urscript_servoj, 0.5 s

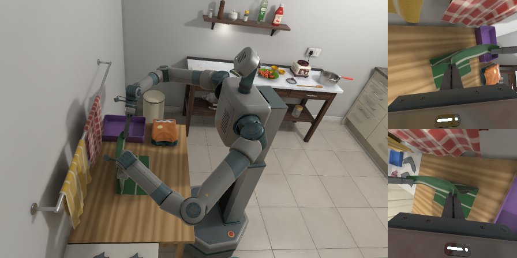R joints 66 48 -69 107 84 -62 -124, 637 -147 202, 22 54 -82, 2 -84 -55, 2. L joints 62 37 -60 95 87 -73 39, 662 96 202, 10 -57 -82, -21 -81 54, 2. Torso joints 785. Base. Camera 639 980 1238, -26 -72 -65, -96 23 13
servoj([1.1485, 0.8448, -1.2076, 1.8637, 1.4607, -1.0821, -2.1691]) # right
rq_move(251) # right
servoj([1.0875, 0.6472, -1.0438, 1.6598, 1.5139, -1.2742, 0.6774]) # left
rq_move(251) # left
set_torso([0.785])
set_base([0.000, 0.000, 0.0000])

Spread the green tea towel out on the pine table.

servoj([1.1462, 0.7846, -1.1981, 1.6488, 1.5138, -1.0016, -2.3940]) # right
rq_move(252) # right
servoj([1.0919, 0.5629, -1.0131, 1.4359, 1.5187, -1.2063, 0.4814]) # left
rq_move(252) # left
set_base([0.000, 0.000, 0.0002])
